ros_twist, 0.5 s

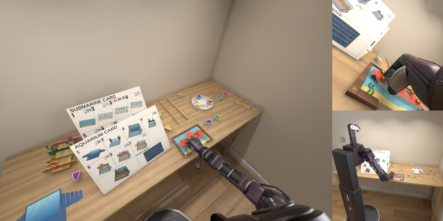R 476 -224 32, 53 27 -81, 78 24 58, 0, tips 18 38 68, 14 44 106, 5 37 63, -8 33 56, -19 32 50. Base. Camera 126 -19 724, 69 -14 -71, -21 -98 0

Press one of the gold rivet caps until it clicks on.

twist: {linear: {x: 0.000, y: 0.000, z: -0.022}, angular: {x: 0.00, y: 0.00, z: 0.00}}
gripper: {position: 0.000}
thumb: {thumb_x: 0.000, thumb_y: 0.000, thumb_z: 0.000}
index: {index_x: 0.002, index_y: -0.008, index_z: -0.004}
middle: {middle_x: 0.000, middle_y: 0.000, middle_z: 0.000}
ring: {ring_x: 0.000, ring_y: 0.000, ring_z: 0.000}
little: {little_x: 0.000, little_y: 0.000, little_z: 0.000}
cmd_vel: {linear: {x: 0.000, y: 0.000}, angular: {z: 0.000}}
